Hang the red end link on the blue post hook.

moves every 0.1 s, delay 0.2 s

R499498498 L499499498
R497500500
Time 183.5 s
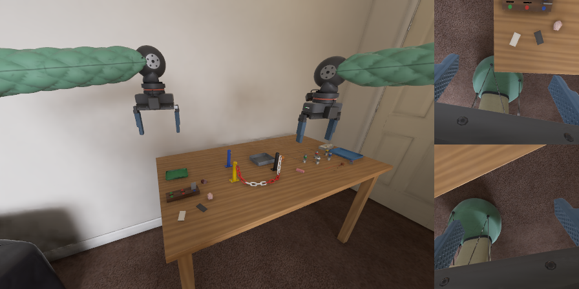C522 R584548374500600500598500521110e666491277 L448541375500600500598500521110e348505300

R493502503501499500492
R486507508502499499500
R478512512504498499492
R470516518505497499500
R463520522506497499491
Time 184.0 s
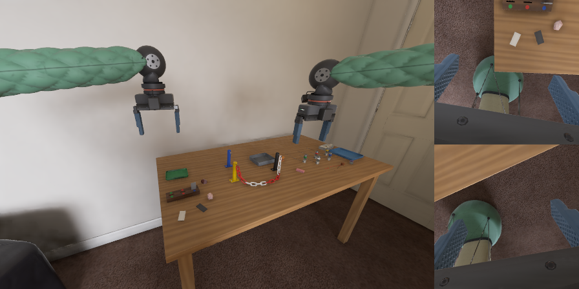C522 R579551377501600502597499523094e662488281 L448541375500600500598500521110e348505300

R459523525507497498500
R458524526507496498491
R457524527507496499500
R458524527507496499491
R458524526507496499500e466501546
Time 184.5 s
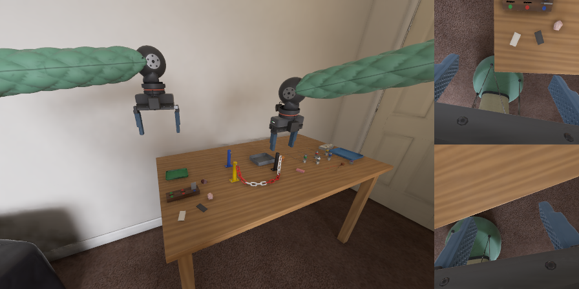C522 R559564391504599513596493528076e646478298 L448541375500600500598500521110e349505299

R457524527508496499491e471512551
R458524527507497499500e478525553
R458524527507496499493e476527553 L500498499
R459527527507496499500e473527550
R463528526508496499500e474528546
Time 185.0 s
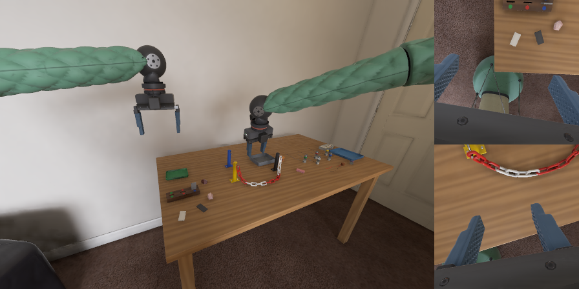C522 R537577405505597524593486533051e632483321 L449541375500600500598500521110e349504299

R472529523507497499500e477526539
R483530519506497500500e480520530
R492523513504498500500e485513520
R498516507503499500500
R500508503
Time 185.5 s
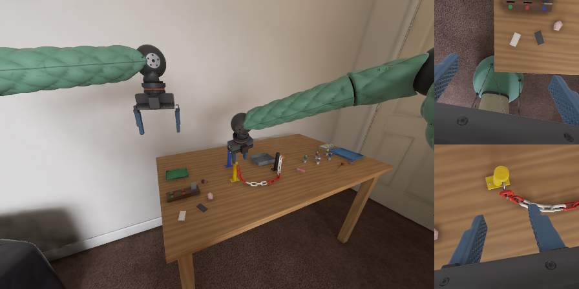C522 R525593416505594534591481537051e623492336 L449541374500600500598500521110e349504299

hold
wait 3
R500498499
R500497498
hold
hold
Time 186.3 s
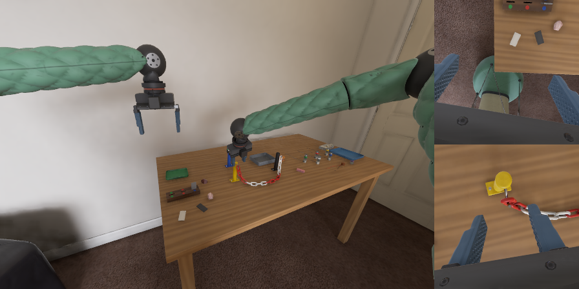C522 R525595417505593535591481537051e623493337 L449541375500600500598500521110e349504299

hold
R500502501500499500497
R501507503
R502515505
R502521507500499500491
R501523508
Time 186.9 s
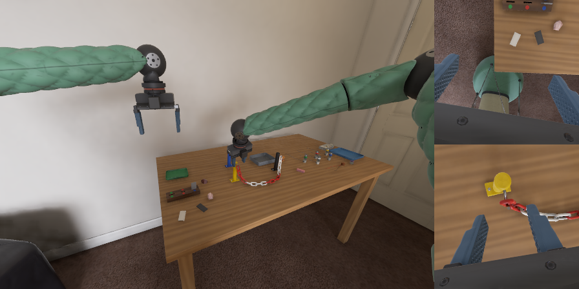C522 R526597418505593535591481538048e623494337 L449541375500600500598500521110e349504299

R500521508
R500516505
R500510503
R500504501
R499501499500500500497
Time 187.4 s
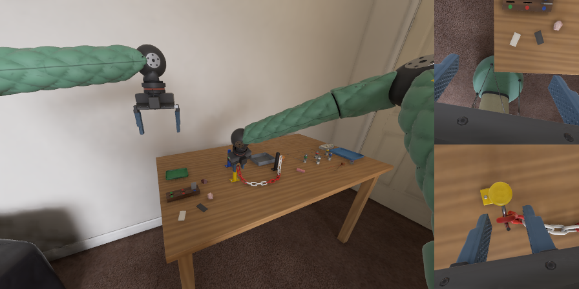C522 R527608422505594535590481538039e620499342 L449541374500600500598500521110e349504299

R499499499500500500497
hold
R500498499500500500464
hold
hold
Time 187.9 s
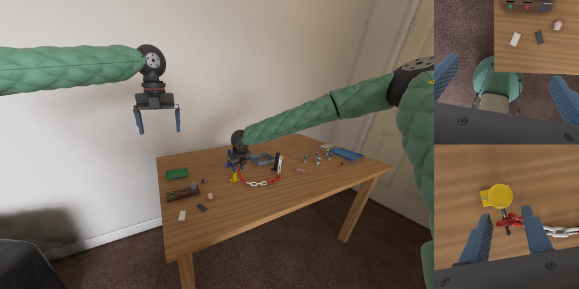C522 R527609423505594535590481538021e620499342 L449541374500600500598500521110e349504299

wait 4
R499494498
R498491498
R499489495
R501490491
R505491487500500501500
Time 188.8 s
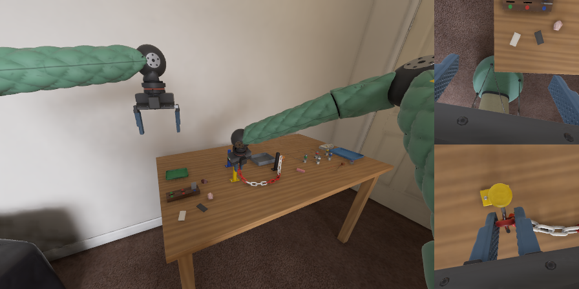C522 R526607422504594535590481538020e620498341 L449541374500600500598500521110e349504299

R509492486499500502500e514506495
R515489490498500504500e521510492
R518487497498500505500e523512491
R518487509498500506500
R515491520498501506500
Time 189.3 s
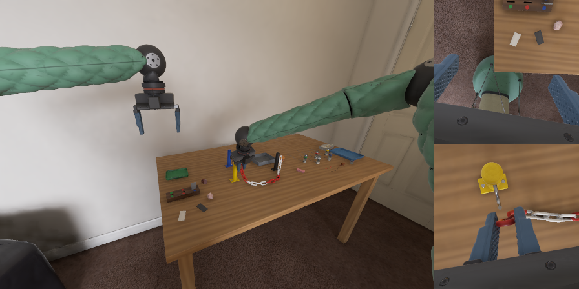C522 R531603417501594533591486539020e631500335 L449541374500600500598500521110e349504299

R508494530498501505500
R500497535498500505500
R490500538499500504500
R484501537499500504500
R480503536
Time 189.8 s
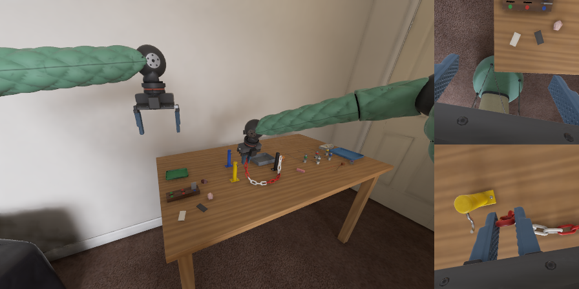C522 R536600431491595529592497539020e631505338 L448541375500600500598500521110e349504299

R478504535500500502500
R478504532
R480504528e469515525
R485502519e476514520
R490501511
